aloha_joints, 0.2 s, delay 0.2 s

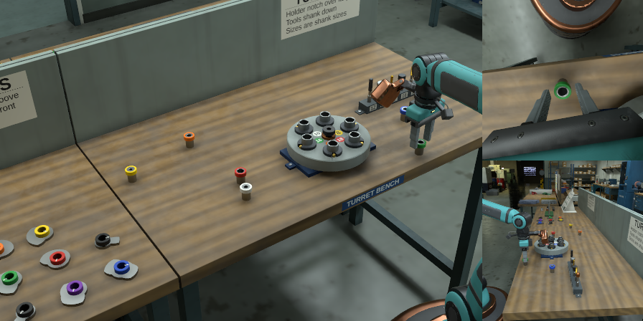R joints 15 -18 122 0 75 -25, 455 -106 46, 1 0 -100, -17 99 0, 48. Base. Camera -675 1038 1102, 72 -37 -59, -47 -88 -3
[0.264, -0.308, 2.126, 0.002, 1.315, -0.437, 0.43, 0.000, 0.000, 0.000]

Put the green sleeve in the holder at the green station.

[0.263, -0.308, 2.133, 0.002, 1.308, -0.445, 0.07, 0.000, 0.000, 0.000]
